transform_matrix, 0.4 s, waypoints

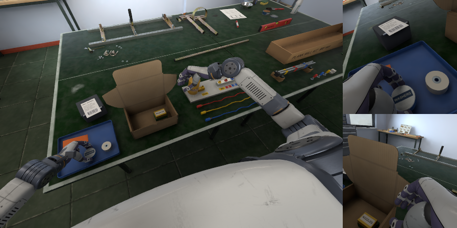R 535 -257 975, 4 56 -83, 95 24 20, 25, tips 15 26 124, 21 67 126, 4 67 125, -12 68 122, -27 70 109. L 468 254 785, 1 -34 -94, -100 -4 0, 47, tips 15 -15 125, 24 -76 126, 6 -77 126, -10 -40 66, -21 -39 60. Base. Camera 117 -27 1425, 53 -22 -82, -38 -93 0
right matrix: -0.309 0.950 0.040 0.535 0.797 0.236 0.556 -0.257 0.519 0.204 -0.830 0.975; gripper: 0.025; thumb: 0.015 0.026 0.124; index: 0.021 0.067 0.126; middle: 0.004 0.067 0.125; ring: -0.012 0.068 0.122; little: -0.027 0.070 0.109
left matrix: 0.035 -0.999 0.014 0.468 -0.940 -0.038 -0.339 0.254 0.339 -0.001 -0.941 0.785; gripper: 0.047; thumb: 0.015 -0.015 0.125; index: 0.024 -0.076 0.126; middle: 0.006 -0.077 0.126; ring: -0.010 -0.040 0.066; little: -0.021 -0.039 0.060
base: 0.000 0.000 0.000

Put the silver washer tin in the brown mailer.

right gripper: 0.026
left matrix: 0.035 -0.999 0.014 0.468 -0.940 -0.038 -0.338 0.253 0.339 -0.001 -0.941 0.792; gripper: 0.031; thumb: 0.016 -0.029 0.123; index: 0.023 -0.071 0.125; middle: 0.006 -0.069 0.124; ring: -0.010 -0.040 0.062; little: -0.020 -0.039 0.057
